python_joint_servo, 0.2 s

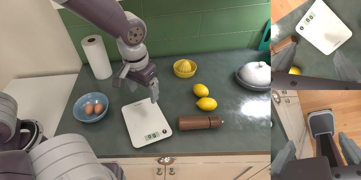R joints -39 10 25 98 0 46 39, 348 44 1155, 0 0 -100, 0 -100 0, 94. L joints 26 22 6 111 2 38 23, 405 354 1144, 6 1 -100, -77 64 -4, 80. Torso joints 852. Camera 436 6 1534, -11 68 -73, 99 2 -13
right.servo_j([-0.680, 0.179, 0.436, 1.718, -0.002, 0.808, 0.682])
right.gripper.move(0.094)
left.servo_j([0.455, 0.375, 0.099, 1.945, 0.029, 0.663, 0.399])
left.gripper.move(0.080)
torso.move(0.852)

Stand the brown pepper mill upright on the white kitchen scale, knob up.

right.servo_j([-0.680, 0.179, 0.436, 1.718, -0.001, 0.810, 0.681])
left.servo_j([0.419, 0.487, 0.097, 1.827, 0.057, 0.636, 0.744])
